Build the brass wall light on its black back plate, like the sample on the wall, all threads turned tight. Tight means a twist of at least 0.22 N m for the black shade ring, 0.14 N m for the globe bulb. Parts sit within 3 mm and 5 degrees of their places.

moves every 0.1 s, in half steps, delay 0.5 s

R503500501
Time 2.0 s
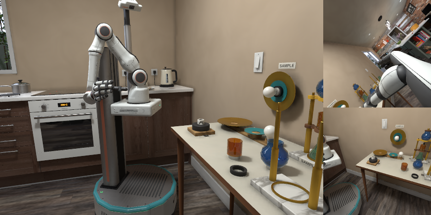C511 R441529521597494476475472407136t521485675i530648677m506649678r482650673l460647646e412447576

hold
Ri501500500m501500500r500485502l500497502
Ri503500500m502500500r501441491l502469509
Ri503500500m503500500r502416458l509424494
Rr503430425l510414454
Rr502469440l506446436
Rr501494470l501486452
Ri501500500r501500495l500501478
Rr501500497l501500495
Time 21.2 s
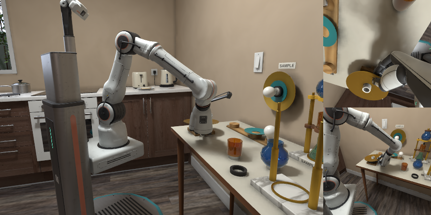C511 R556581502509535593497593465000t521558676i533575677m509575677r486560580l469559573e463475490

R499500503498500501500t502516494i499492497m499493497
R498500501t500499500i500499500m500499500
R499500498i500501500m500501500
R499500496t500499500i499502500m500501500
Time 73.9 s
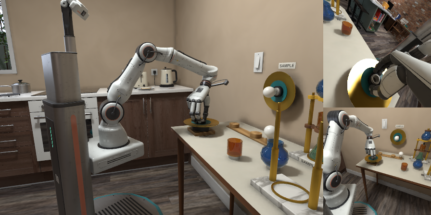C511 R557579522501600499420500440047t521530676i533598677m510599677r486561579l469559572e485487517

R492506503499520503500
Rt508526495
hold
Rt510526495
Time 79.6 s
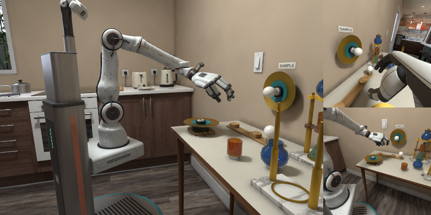C511 R588544506559581497539469413074t521519676i534615678m509614677r486557594l470555584e441470503

R575508433486480522500
R563518443489482523500
R550526454491484522500
R541530459492486522500
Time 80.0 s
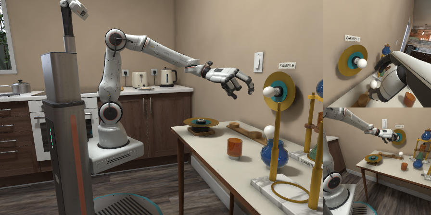C511 R607539491559581498554459427074t521519676i534615678m509614677r486557594l470555584e450471503

R536536463493486523500
R532544468494486527500
R527550474497484528500
R523556480498484530500
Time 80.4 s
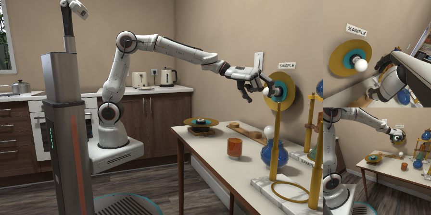C511 R620543479543590498571465439074t521519676i534615678m509614677r486557594l470555584e464474500

R516556484498484530500
R511554490499484528500
R506538492500488519500
R502526493500492513500
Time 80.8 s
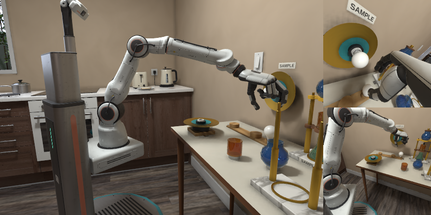C511 R626553472523597499584479449074t521519676i534615678m509614677r486557594l470555584e479481497

R499510498500496506500
hold
hold
hold
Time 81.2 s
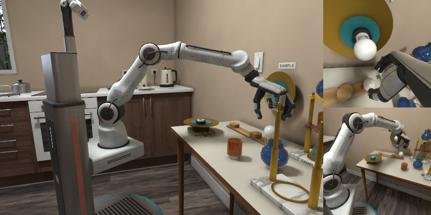C511 R628565469503600499591497459074t521519676i534615678m509614677r486557594l470555584e492490493

hold
hold
hold
hold
hold
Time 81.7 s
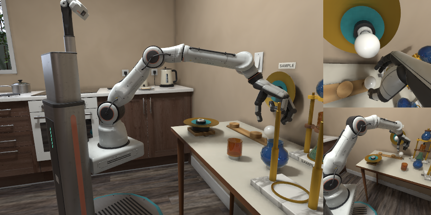C511 R628567469500600499592500461074t521519676i534615678m509614677r486557594l470555584e493492493

R496504499
R496516499
R497532499
R497542499
R496542499
R496532499t500503500i500497500m500498500
R496522501t500509500i500492500m500492500
R498512501t500512500i500488500m500489500
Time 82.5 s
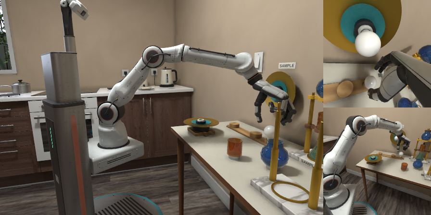C511 R628569469500600499592500461074t521519676i534615678m509614677r486557594l470555584e494492493

R498504501t500511500i500488500m500489500
R497502499t500510500i500490500m500490500
Rt500502500i500496500m500501500
R498500501t500501500i499500500m500500499
